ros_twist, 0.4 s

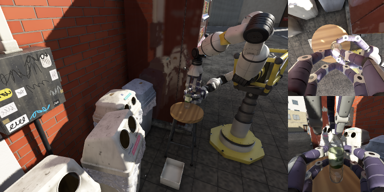R 384 546 692, 11 99 -4, 99 -11 0, 52, tips 30 -38 234, 29 40 234, -29 38 234, -29 -37 234. L 358 550 794, 0 1 -100, 21 -98 0, 24, tips 30 25 234, 29 -25 233, -29 -11 230, -29 9 230. Camera -320 1735 1440, 66 -57 -48, -66 -75 -1

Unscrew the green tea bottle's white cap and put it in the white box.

right_twist: {linear: {x: 0.000, y: 0.000, z: 0.000}, angular: {x: 0.00, y: 0.00, z: 0.00}}
right_gripper: {position: 0.037}
right_thumb: {thumb_x: 0.000, thumb_y: 0.000, thumb_z: 0.000}
right_index: {index_x: 0.000, index_y: 0.000, index_z: 0.000}
right_middle: {middle_x: 0.000, middle_y: 0.000, middle_z: 0.000}
right_ring: {ring_x: 0.000, ring_y: 0.000, ring_z: 0.000}
left_twist: {linear: {x: 0.001, y: -0.008, z: 0.002}, angular: {x: -0.01, y: 0.02, z: 0.23}}
left_gripper: {position: 0.009}
left_thumb: {thumb_x: 0.000, thumb_y: 0.000, thumb_z: 0.000}
left_index: {index_x: 0.000, index_y: 0.000, index_z: 0.000}
left_middle: {middle_x: 0.000, middle_y: 0.000, middle_z: 0.000}
left_ring: {ring_x: 0.000, ring_y: 0.000, ring_z: 0.000}
